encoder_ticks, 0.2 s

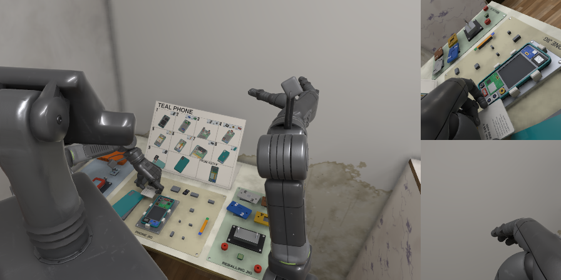R joints 61 -6 -19 124 15 -86 99, 458 31 591, 38 92 0, 92 -38 10, 96, tips 15 -12 123, 21 106 124, 4 106 125, -13 107 122, -28 104 102. L joints 1 65 -6 83 103 -70 -78, 362 460 32, 1 -1 -100, -44 90 -1, 30, tips 16 -16 108, 16 -78 108, 6 -44 66, -10 -42 59, -21 -41 54. Torso joints 358. Base. Camera -33 -291 814, 57 62 -54, 75 -66 5
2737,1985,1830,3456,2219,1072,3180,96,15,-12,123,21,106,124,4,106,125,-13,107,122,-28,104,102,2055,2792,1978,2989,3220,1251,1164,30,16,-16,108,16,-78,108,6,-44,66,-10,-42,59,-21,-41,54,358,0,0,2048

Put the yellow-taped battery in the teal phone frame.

2737,1984,1829,3456,2218,1072,3180,96,15,-12,123,21,106,124,4,106,125,-13,107,122,-28,104,102,1938,2808,2018,3146,3198,1348,1278,15,15,-19,108,16,-75,108,6,-44,66,-10,-41,59,-21,-41,54,358,0,0,2048
